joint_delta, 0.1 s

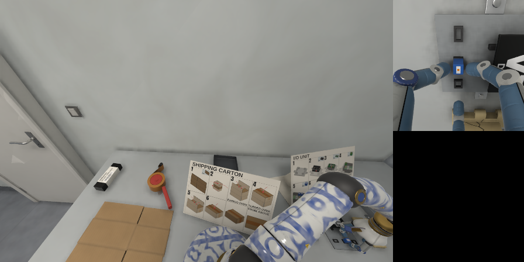R joints 64 65 -38 69 40 59 -65, 124 -582 876, 0 0 -100, 76 -65 0, 52, tips 0 -21 147, 18 10 147, -53 31 146. Torso joints 591. Base. Camera 27 140 1631, 80 -10 -60, -13 -99 0

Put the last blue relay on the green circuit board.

R500500500500500500501497t500503500i498499500m500500500 B500500500
